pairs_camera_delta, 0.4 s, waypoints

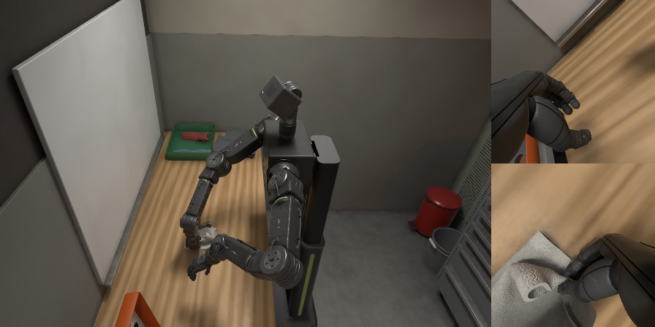R -221 368 1546, 2 13 99, -4 99 -13, 2, tips 15 31 105, 18 45 106, 7 44 105, -11 39 102, -24 40 91. L -173 421 1266, -2 81 59, 100 0 3, 30, tips 13 -18 104, 17 -61 105, 3 -61 105, -11 -61 102, -23 -62 92. Base. Camera 1254, 2 -81 -59

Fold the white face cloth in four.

R: position x=+0 y=+5 z=+1 rotation rx=+0.6 ry=+0.0 rz=+0.3 grip=-2 thumb thumb_x=+4 thumb_y=+40 thumb_z=-25 index index_x=-2 index_y=-21 index_z=-11 middle middle_x=-3 middle_y=-10 middle_z=-6 ring ring_x=+0 ring_y=+0 ring_z=+0 little little_x=+0 little_y=+1 little_z=+0 | L: position x=+0 y=+0 z=+0 rotation rx=+0.0 ry=+0.1 rz=+0.1 grip=+1 thumb thumb_x=+0 thumb_y=+1 thumb_z=+0 index index_x=+0 index_y=+0 index_z=+0 middle middle_x=+0 middle_y=+0 middle_z=+0 ring ring_x=+0 ring_y=+0 ring_z=+0 little little_x=+0 little_y=+0 little_z=+0
